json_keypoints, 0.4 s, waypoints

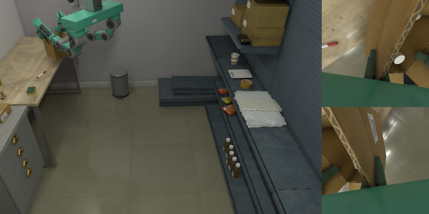R 586 -37 1091, 4 24 -97, -17 -95 -24, 4. L 599 105 1093, -4 -24 -97, -17 -95 24, 4. Base. Camera -1808 1759 2282, 43 -68 -60, -84 -54 0
{"right": {"points": [580.7, -65.5, 1207.4, 587.9, -25.3, 1094.0, 583.8, -47.9, 1088.2]}, "left": {"points": [603.7, 133.5, 1209.0, 596.5, 93.2, 1095.6, 600.6, 115.9, 1089.8]}, "base": [0.0, 0.0, 0.000]}

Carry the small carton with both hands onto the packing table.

{"right": {"points": [581.0, -65.8, 1209.0, 588.5, -26.1, 1095.5, 584.9, -45.4, 1090.3]}, "left": {"points": [604.2, 133.0, 1210.1, 596.6, 92.9, 1096.8, 600.3, 111.9, 1091.6]}, "base": [65.4, 12.0, 0.102]}
